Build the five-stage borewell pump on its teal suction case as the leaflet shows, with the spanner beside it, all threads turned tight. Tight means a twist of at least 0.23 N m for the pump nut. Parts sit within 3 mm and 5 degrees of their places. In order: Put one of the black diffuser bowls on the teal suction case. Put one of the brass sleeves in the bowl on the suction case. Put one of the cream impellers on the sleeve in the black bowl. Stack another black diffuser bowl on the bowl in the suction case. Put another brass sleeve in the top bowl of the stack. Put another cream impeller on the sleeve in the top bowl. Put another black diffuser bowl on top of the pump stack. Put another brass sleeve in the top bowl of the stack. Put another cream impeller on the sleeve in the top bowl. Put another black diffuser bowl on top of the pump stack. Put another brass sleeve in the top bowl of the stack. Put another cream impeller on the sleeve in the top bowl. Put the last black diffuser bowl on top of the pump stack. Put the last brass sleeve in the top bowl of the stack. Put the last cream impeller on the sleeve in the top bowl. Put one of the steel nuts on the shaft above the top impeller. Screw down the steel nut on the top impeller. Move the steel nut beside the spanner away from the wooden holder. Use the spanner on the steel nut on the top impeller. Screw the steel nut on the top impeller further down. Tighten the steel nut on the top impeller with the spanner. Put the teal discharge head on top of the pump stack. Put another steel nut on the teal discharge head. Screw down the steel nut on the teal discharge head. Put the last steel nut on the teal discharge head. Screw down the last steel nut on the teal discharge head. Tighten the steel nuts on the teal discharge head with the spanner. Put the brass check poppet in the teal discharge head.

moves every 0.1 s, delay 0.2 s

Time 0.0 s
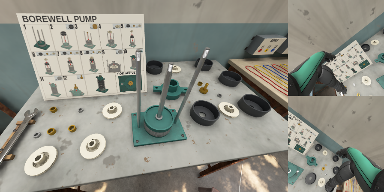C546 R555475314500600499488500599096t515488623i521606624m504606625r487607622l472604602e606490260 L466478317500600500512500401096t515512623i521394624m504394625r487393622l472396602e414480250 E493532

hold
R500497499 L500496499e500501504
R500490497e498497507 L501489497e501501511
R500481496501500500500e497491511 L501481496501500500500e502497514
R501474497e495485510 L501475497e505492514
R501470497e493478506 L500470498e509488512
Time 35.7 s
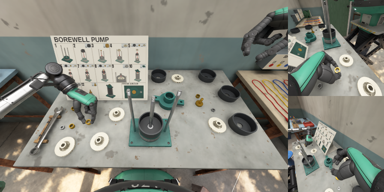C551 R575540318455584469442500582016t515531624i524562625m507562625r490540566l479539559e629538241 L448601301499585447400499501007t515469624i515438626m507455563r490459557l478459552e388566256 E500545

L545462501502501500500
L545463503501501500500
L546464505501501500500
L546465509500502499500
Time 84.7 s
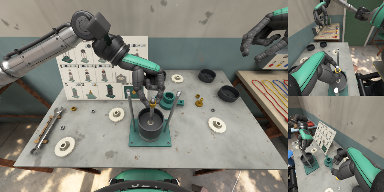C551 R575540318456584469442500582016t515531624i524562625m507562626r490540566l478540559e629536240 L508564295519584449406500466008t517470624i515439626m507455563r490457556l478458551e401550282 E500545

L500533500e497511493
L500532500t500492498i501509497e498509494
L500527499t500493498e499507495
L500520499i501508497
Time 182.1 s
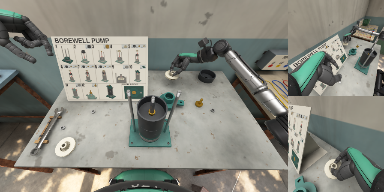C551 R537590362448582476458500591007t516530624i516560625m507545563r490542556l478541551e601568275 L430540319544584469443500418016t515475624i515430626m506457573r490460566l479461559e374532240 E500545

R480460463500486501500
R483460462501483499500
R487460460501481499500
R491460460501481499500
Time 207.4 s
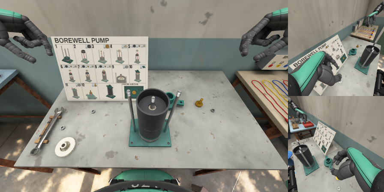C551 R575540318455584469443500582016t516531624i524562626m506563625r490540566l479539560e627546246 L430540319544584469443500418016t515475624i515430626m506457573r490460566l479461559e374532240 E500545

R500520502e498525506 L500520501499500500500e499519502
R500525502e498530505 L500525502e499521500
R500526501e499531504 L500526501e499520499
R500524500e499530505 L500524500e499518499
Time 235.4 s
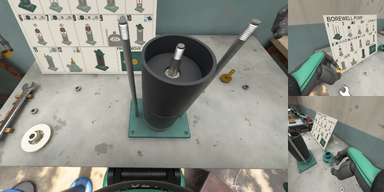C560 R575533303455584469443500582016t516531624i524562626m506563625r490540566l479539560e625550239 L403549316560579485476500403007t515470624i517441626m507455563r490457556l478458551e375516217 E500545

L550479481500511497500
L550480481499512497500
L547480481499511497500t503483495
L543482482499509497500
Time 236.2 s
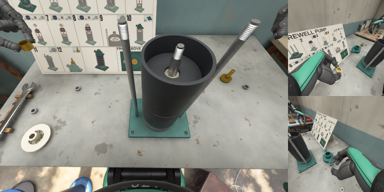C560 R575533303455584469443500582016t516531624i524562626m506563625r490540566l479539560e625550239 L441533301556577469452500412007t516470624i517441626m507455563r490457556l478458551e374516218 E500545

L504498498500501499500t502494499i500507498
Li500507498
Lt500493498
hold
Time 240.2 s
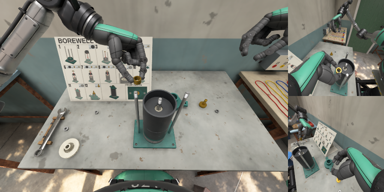C551 R575540318456584469443500582016t516531624i524562626m506563625r490540566l479539560e622556253 L499547303529577443411500454007t515471624i516441625m507455563r490457556l478458551e403555282 E500545

L514505490500504499500t501489497i501511496
L505503492t501493498i500506498
L501502494
hold
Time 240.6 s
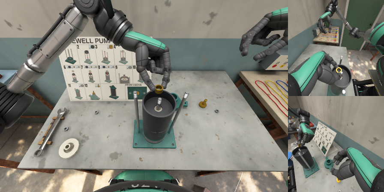C551 R575540318456584469443500582016t516531624i524562626m506563625r490540566l479539560e622556253 L512550298521577439406500467007t515470624i516441625m507455563r490457556l478458551e413557288 E500545

hold
L500500499
hold
hold
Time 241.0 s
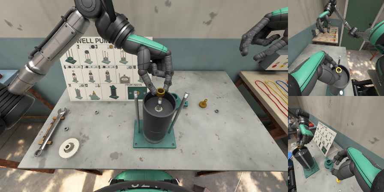C551 R575540318455584469443500582016t516531624i524562626m506563625r490540566l479539560e622556253 L512550297522577439406500466008t515470624i516440625m507455563r490457556l478458551e413557287 E500545

hold
L500500500
L500502498
L500503497
L500504496
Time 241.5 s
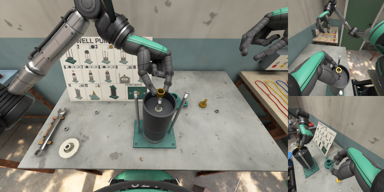C551 R575540318455584469443500582016t516531624i524562626m506563625r490540566l479539560e622556253 L512551296522576439406500466008t515470624i516440625m507455563r490457556l478458551e413558287 E500545

L500504497
L500505497
L500505499
L500505499
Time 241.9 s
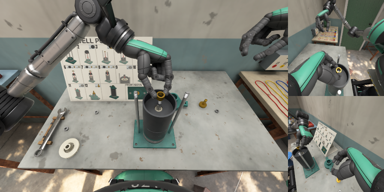C551 R575540318455584469443500582016t516531624i524562626m506563625r490540566l479539560e622556253 L512552295522577439406500466008t515470624i516440625m507455563r490457556l478458551e412558287 E500545

L500505500
L500505500
L500505500
L500505500
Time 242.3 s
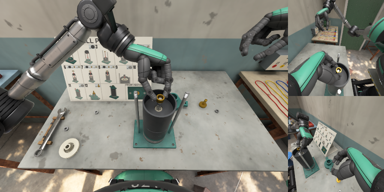C551 R575540318455584469443500582016t516531624i524562626m506563625r490540566l479539560e622556253 L512555295522576439406500466008t515470624i516440625m507455563r490457556l478458551e412560286 E500545

L500505500
L500505500
L500504499
hold
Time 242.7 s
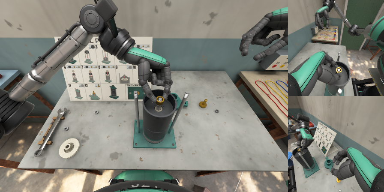C551 R575540318455584469443500582016t516531624i524562626m506563625r490540566l479539560e622556253 L512557295522576439406500466008t515470624i516440625m507455563r490457556l478458551e411561285 E500545

hold
hold
L500503500
L500506500
hold
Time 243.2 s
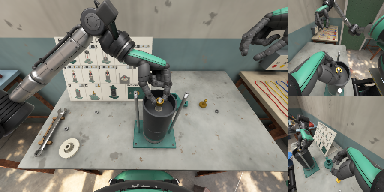C551 R575540318455584469443500582016t516531624i524562626m506563625r490540566l479539560e622556253 L512558295522577439406500466008t515470624i516440625m507455563r490457556l478458551e411561285 E500545

hold
hold
Lt501496499i501504499
Lt501500500i500501500
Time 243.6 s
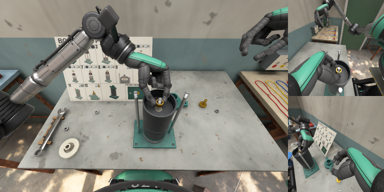C551 R575540318455584469443500582016t516531624i524562626m506563625r490540566l479539560e622556253 L512559295522576439406500466008t515470624i516440625m507455563r490457556l478458551e411562284 E500545

Lt500501500i500499500
Lt500502500i500498500
Lt500502500i500498500
Lt500503500i500497500
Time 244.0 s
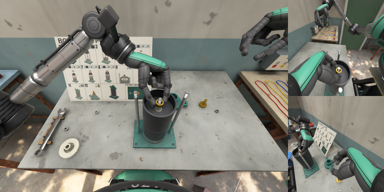C551 R575540318455584469443500582016t516531624i524562626m506563625r490540566l479539560e622556253 L512559295522577439406500466010t515472624i516439626m507455563r490457556l478458551e411562284 E500545

Lt500503500i500494500m500499503r500502503l501501504
Lt500501501m500501504r500503504l500501503
Lm499502508r500502506l501502506
Li499498500m499501508l500500503
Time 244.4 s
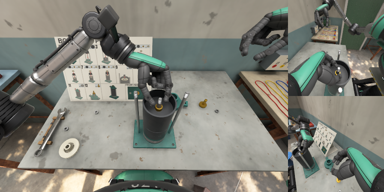C551 R575540318455584469443500582016t516531624i524562626m506563625r490540566l479539560e622556253 L512559295522577439406500466016t515475624i516434626m507455565r490458558l478459553e411562284 E500545

Lm500500503l500500503
Lm500500502r500500502l500500502
Lt500501500m500500502r500500502
Lr500500502
Lr500500502l501500501
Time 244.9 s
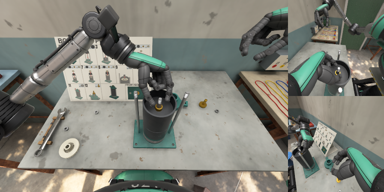C551 R575540318455584469443500582016t516531624i524562626m506563625r490540566l479539560e622556253 L512559295522577439406500466016t515475625i515431626m506457573r490460564l478460558e411562284 E500545

L499495500
L499485500l501501501
L498476505
L495470512e503482510
L489467506t500502500i500498500
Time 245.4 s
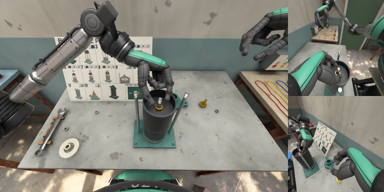C551 R575540318455584469443500582016t516531624i524562626m506563625r490540566l479539560e622556253 L512557295522576439406500466017t515475625i515431626m506457574r490460566l479461559e411561285 E500545

L481468487499501500500
L476470468498502499500
L474472458498502499500
L471477456498503499500
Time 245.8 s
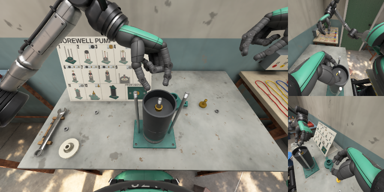C551 R575540318455584469443500582016t516531624i524562626m506563625r490540566l479539560e622556252 L507544295522576439406500467019t515477625i515429626m506457574r490460566l479461560e410554287 E500545

L465484458497503500500
L458496466499503500500
L452509478502503501500
L451522490504504501500
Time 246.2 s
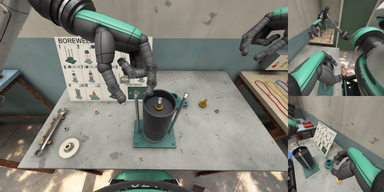C551 R575540318455584469443500582016t516531624i524562626m506563625r490540566l479539560e622556253 L496535278521575437405500469020t515477625i515429626m506457574r490460566l479461560e400553280 E500545

L452530500505504502500
L455537505504503502500
L458540507504503502500e472486446
L461542506503503501500
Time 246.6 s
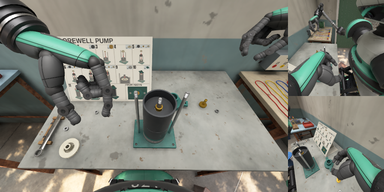C551 R575540318455584469443500582016t516531624i524562626m506563625r490540566l479539560e622556253 L477542273517578440404501473020t515477625i515429626m506457574r490460566l479461560e386554262 E500545

L465540505503502501500e481461455
L467539504503502501500e484434459
L466540504503502501500e493427470
L464544504502502501500
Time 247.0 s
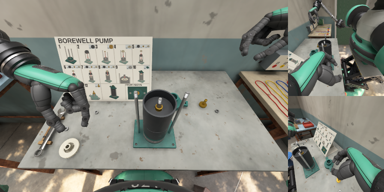C551 R575540318455584469443500582016t516531624i524562626m506563625r490540566l479539560e622556253 L459560276514581443403501477020t515477625i515429626m506457574r490460566l479461560e374537237 E500545

L464546503502502501500
L465547503502502501500
L465547503502502501500
L466547502502502501500
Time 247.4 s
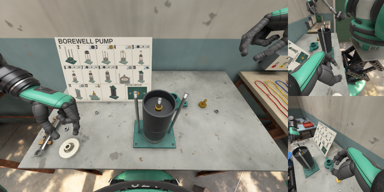C551 R575540318455584469443500582016t516531624i524562626m506563625r490540566l479539560e622556253 L446576277512582445402500479020t515477625i515429626m506457574r490460566l479461560e374523232 E500545

L469544502501502501500
L473540502501502501500
L479530501
L486519500501501500500
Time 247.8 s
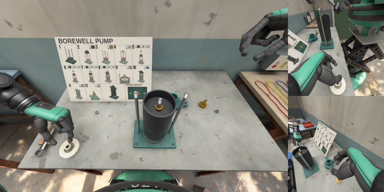C551 R575540318455584469443500582016t516531624i524562626m506563625r490540566l479539560e622556253 L433595278511583446402500481020t515477625i515429626m506457574r490460566l479461560e374525232 E500545

L493510500501501500500
L497505500
L498502500
L499501500
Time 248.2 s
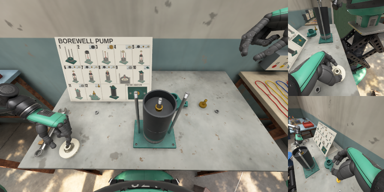C551 R575540318455584469443500582016t516531624i524562626m506563625r490540566l479539560e622556253 L426605279510584446402501482020t515477625i515429626m506457574r490460566l479461560e374530233 E500545

hold
L500500500
hold
hold
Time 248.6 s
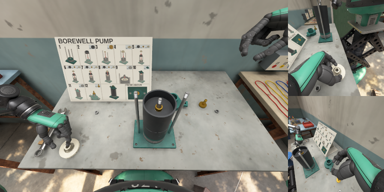C551 R575540318455584469443500582016t516531624i524562626m506563625r490540566l479539560e622556253 L426605279510584446401500483020t515477625i515429626m506457574r490460566l479461560e374530233 E500545

L501501501500504500500
L502503501500508500500
L503504501500510500500
L504505501500511500500
L504506501500508500500
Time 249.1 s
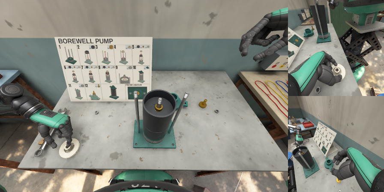C551 R575540318455584469443500582016t516531624i524562626m506563625r490540566l479539560e622556253 L426606279505584446400500491020t515477625i515429626m506457574r490460566l479461560e374536234 E500545

L504507500
L503505500
hold
L500500500
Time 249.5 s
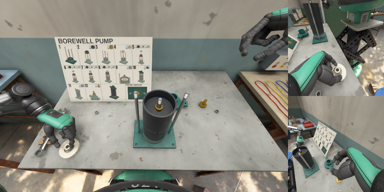C551 R575540318455584469443500582016t516531624i524562626m506563625r490540566l479539560e622556253 L427609279501584445400500498020t515477625i515429626m506457574r490460566l479461560e374542236 E500545

hold
hold
L501502499
L501503499
L502504499
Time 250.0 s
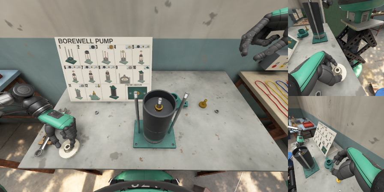C551 R575540318455584469443500582016t516531624i524562626m506563625r490540566l479539560e622556253 L427609280501584446400500498020t515477625i515429626m506457574r490460566l479461560e375543236 E500545

L502504500
L502505500
L502505499
L502505499
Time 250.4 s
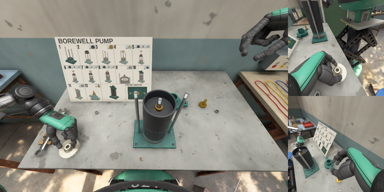C551 R575540318455584469443500582016t516531624i524562626m506563625r490540566l479539560e622556253 L428611279501584446400500498020t515477625i515429626m506457574r490460566l479461560e375544236 E500545

L502504499
L499499500
hold
hold
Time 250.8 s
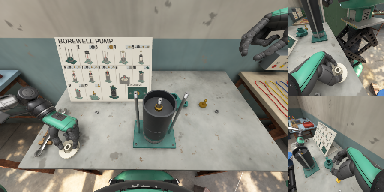C551 R575540318455584469443500582016t516531624i524562626m506563625r490540566l479539560e622556253 L429612279501584446400500498020t517478625i515429626m506457574r490460566l479461560e375545236 E500545

hold
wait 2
Lt500494500i500505500
L500500500t500493500i500506500
Lt500494500i500506500
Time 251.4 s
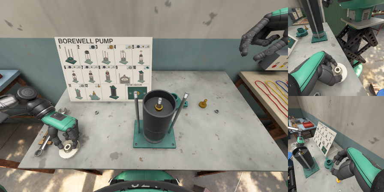C551 R575540318455584469443500582016t516531624i524562626m506563625r490540566l479539560e622556253 L428612279501584446400500498019t515477625i515429626m506457574r490460566l479461560e375545236 E500545

Lt499494500i500506500
Lt499495500i500506500
Lt499498499i500503499
Lt501490496i502511496m500500499r500500499l500499498
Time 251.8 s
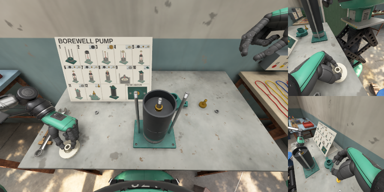C551 R575540318455584469443500582016t516531624i524562626m506563625r490540566l479539560e622556253 L429612279501584446400500498009t516470625i515435626m506457574r490460566l479461560e375545236 E500545

Lt501482494i503518494m500500497r500500497l500500497
Lt501484495i502514495l501500497
Lt501490498i501508498m500500497r500500497l501500497
Lm500500497r500500497
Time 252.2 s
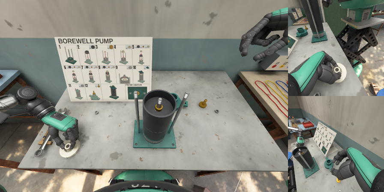C551 R575540318455584469443500582016t516531624i524562626m506563625r490540566l479539560e622556253 L429612279501584446400500498006t515469624i516438625m506457572r490460564l479461558e375545236 E500545

Lm500500497r500500497l500500498
Lm500500497r500500497l500500498
L501497500
L502489500m500500497r500499497l500499498
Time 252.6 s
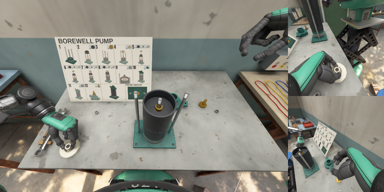C551 R575540318455584469443500582016t516531624i524562626m506563625r490540566l479539560e622556253 L429612279501584446400500498007t516469625i515438625m506456568r490460560l479461555e375545236 E500545

L505479502
L513469506m500500497l500499498
L520461509499499500500
L526456511498498500500t501491497m500499498r500499499l500499499
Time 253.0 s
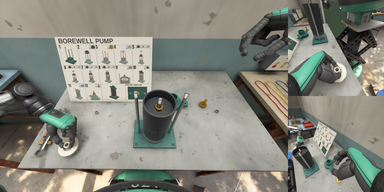C551 R575540318456584469443500582016t516531624i524562626m506563625r490540566l479539560e622556253 L430606280501584446400500498007t516469625i515438625m507456565r490459557l479460552e375543236 E500545

L528453512
L529452512498499500500
L529452512498499500500t501489497i502510497r499498499
L529452513498498500500t501487496i502512496
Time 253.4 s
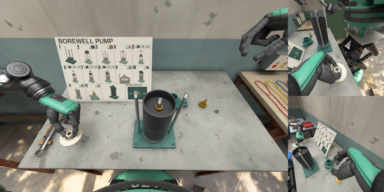C551 R575540318456584469443500582016t516531624i524562626m506563625r490540566l479539560e622556253 L442586285502583444400500496007t516469624i515438625m507455563r490459556l478459551e377549241 E500545

L529452512t501485495i502514495
L529452512498498499500t501483494i502516494
L529452511t502481493i503518493
L529452511498498500500t502480493i503519493e521499540
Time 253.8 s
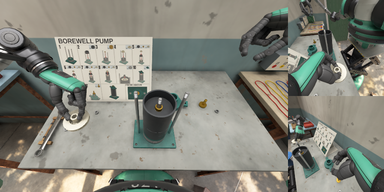C551 R575540318456584469443500582016t516531624i524562626m506563625r490540566l479539560e622556253 L454566290503582443400500494007t516468624i515438625m507455563r490457556l478459551e383556255 E500545

L529452510498498500500e522493540
L529452510498497500500
L529452509499497500500
L529451508501496500500
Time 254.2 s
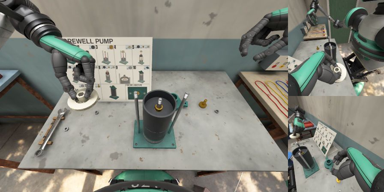C551 R575540318456584469443500582016t516531624i524562626m506563625r490540566l479539560e622556253 L464549293504581441400500492006t516468624i515438625m507455563r490457556l478459551e390555267 E500545

L529451506502495500500t502482494i503517494
L529452504502494500500t502480493i503519493
L532456502503493500500
L539469501503492500500
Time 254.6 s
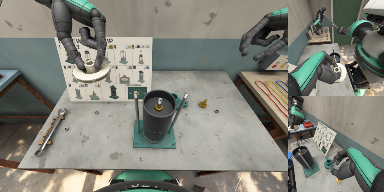C551 R575540318456584469443500582016t516531624i524562626m506563625r490540566l479539560e622556253 L476529296507581442401499486006t516468624i515438625m507455563r490457556l478459551e400548282 E500545

L544488500503492500500
L543514501502493500500e513500508
L539534501501495500500e507512502
L533546501501496499500
